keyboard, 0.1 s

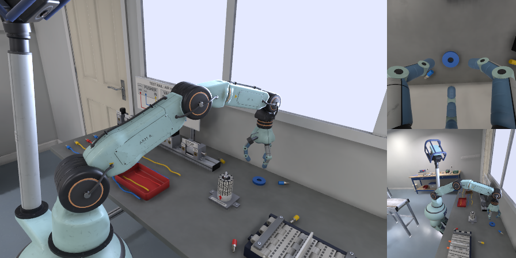R 283 538 927, -1 100 -2, -25 1 97, 69, tips 0 -43 146, 37 21 146, -37 22 146. Base. Camera 655, 1 40 92, 100 -2 0

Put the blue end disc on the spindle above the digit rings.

> d3 f21 w2
